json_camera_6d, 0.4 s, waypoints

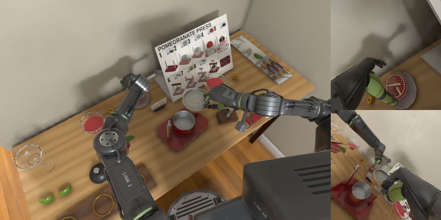R 166 -19 786, -26 28 92, -75 -67 -1, 0, tips 15 39 124, 23 52 126, 6 54 126, -10 43 56, -22 41 51. L -153 -107 1020, -3 42 91, 57 76 -33, 96, tips 15 12 123, 24 -106 124, 6 -107 125, -10 -40 66, -22 -39 59. Base. Camera 915, -2 -50 -87
{"right": {"position": [0.166, -0.019, 0.786], "rotation": [-0.613, 0.691, -0.382, -0.745, -0.667, -0.009], "gripper": 0.000, "thumb": [0.015, 0.039, 0.124], "index": [0.023, 0.052, 0.126], "middle": [0.006, 0.054, 0.126], "ring": [-0.010, 0.043, 0.056], "little": [-0.022, 0.041, 0.051]}, "left": {"position": [-0.153, -0.107, 1.020], "rotation": [0.822, -0.506, 0.261, 0.568, 0.755, -0.326], "gripper": 0.096, "thumb": [0.015, 0.012, 0.123], "index": [0.024, -0.106, 0.124], "middle": [0.006, -0.107, 0.125], "ring": [-0.010, -0.040, 0.066], "little": [-0.022, -0.039, 0.059]}, "base": [0.000, 0.000, 0.000]}

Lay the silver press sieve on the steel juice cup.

{"right": {"position": [0.133, 0.031, 0.839], "rotation": [-0.518, 0.746, -0.418, -0.804, -0.592, -0.061], "gripper": 0.000, "thumb": [0.019, 0.060, 0.115], "index": [0.020, 0.039, 0.120], "middle": [0.005, 0.043, 0.120], "ring": [-0.010, 0.043, 0.056], "little": [-0.021, 0.041, 0.052]}, "left": {"position": [-0.154, -0.107, 1.020], "rotation": [0.822, -0.506, 0.261, 0.568, 0.756, -0.326], "gripper": 0.096, "thumb": [0.015, 0.012, 0.123], "index": [0.024, -0.106, 0.124], "middle": [0.006, -0.107, 0.125], "ring": [-0.010, -0.040, 0.065], "little": [-0.022, -0.039, 0.059]}, "base": [0.000, 0.000, 0.000]}
